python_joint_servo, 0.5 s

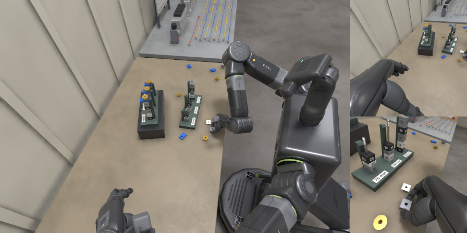R joints 124 4 -112 128 -97 100 18, 382 -46 20, 40 15 -91, 35 -93 0, 9, tips 15 30 124, 15 64 125, 7 44 65, -10 40 58, -21 39 53. L joints 133 62 -75 45 115 -116 -17, 436 484 334, -22 -37 -90, -87 50 0, 96, tips 15 12 123, 21 -106 124, 4 -106 125, -13 -107 122, -28 -104 102. Torso joints 190. Base. Camera 257 557 871, 31 -56 -77, -91 -40 -8
right.servo_j([2.158, 0.069, -1.960, 2.240, -1.697, 1.747, 0.312])
right.gripper.move(0.009)
right.move_thumb(0.015, 0.030, 0.124)
right.move_index(0.015, 0.064, 0.125)
right.move_middle(0.007, 0.044, 0.065)
right.move_ring(-0.010, 0.040, 0.058)
right.move_little(-0.021, 0.039, 0.053)
left.servo_j([2.315, 1.089, -1.312, 0.787, 2.010, -2.019, -0.295])
left.gripper.move(0.096)
left.move_thumb(0.015, 0.012, 0.123)
left.move_index(0.021, -0.106, 0.124)
left.move_middle(0.004, -0.106, 0.125)
left.move_ring(-0.013, -0.107, 0.122)
left.move_little(-0.028, -0.104, 0.102)
torso.move(0.190)
base.move(0.000, 0.000, 0.000)

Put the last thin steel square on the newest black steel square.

right.servo_j([2.275, 0.155, -1.867, 2.096, -1.569, 1.796, 0.105])
right.gripper.move(0.000)
right.move_thumb(0.016, 0.044, 0.120)
right.move_index(0.017, 0.050, 0.121)
right.move_middle(0.007, 0.045, 0.063)
right.move_ring(-0.010, 0.043, 0.056)
right.move_little(-0.021, 0.040, 0.052)
left.servo_j([2.307, 1.093, -1.313, 0.792, 2.013, -2.014, -0.297])
torso.move(0.192)
